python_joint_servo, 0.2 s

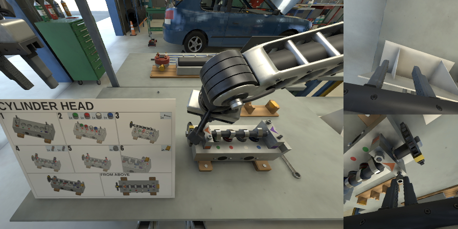R joints 109 31 -100 134 -102 94 122, 361 -112 158, 44 -16 -88, 35 94 0, 12. L joints 118 69 -90 108 -72 112 -133, 370 330 275, 1 0 -100, 9 -100 0, 50. Torso joints 377. Base. Head 0 47. Camera 119 0 430, 68 0 -73, 0 -100 0
right.servo_j([1.900, 0.547, -1.743, 2.344, -1.781, 1.639, 2.134])
right.gripper.move(0.012)
left.servo_j([2.064, 1.206, -1.565, 1.879, -1.254, 1.953, -2.317])
left.gripper.move(0.050)
torso.move(0.377)
base.move(0.000, 0.000, 0.000)
head.move(0.000, 0.820)

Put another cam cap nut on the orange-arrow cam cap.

right.servo_j([1.890, 0.545, -1.753, 2.347, -1.798, 1.635, 2.142])
right.gripper.move(0.000)
